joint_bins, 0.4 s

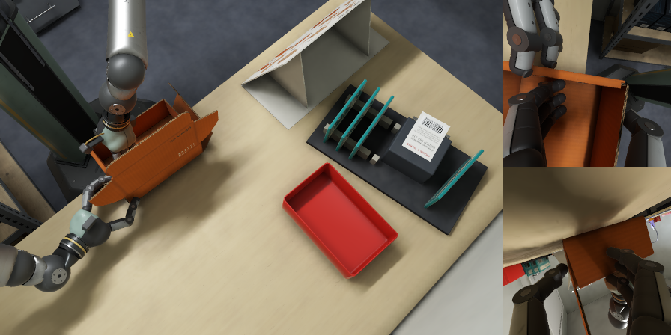R joints 16 71 -78 75 8 63 -38, 360 -349 874, 29 92 -28, -90 36 25, 71, tips 0 -39 145, 23 37 146, 0 49 144, -23 36 146. L joints 58 -18 -98 61 -64 -8 130, 306 -256 858, -26 -28 -92, -82 57 6, 65, tips 0 42 145, 23 -41 147, 0 -41 146, -23 -40 146. Torso joints 872. Base. Camera 734 -577 1838, -7 34 -94, 98 19 -1

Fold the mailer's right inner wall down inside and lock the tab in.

125 132 129 133 130 126 128 109 128 130 128 128 126 128 128 130 128 128 126 129 128 128 128 127 128 128 127 95 128 117 126 128 136 127 128 135 128 128 134 128 128 128 128 128
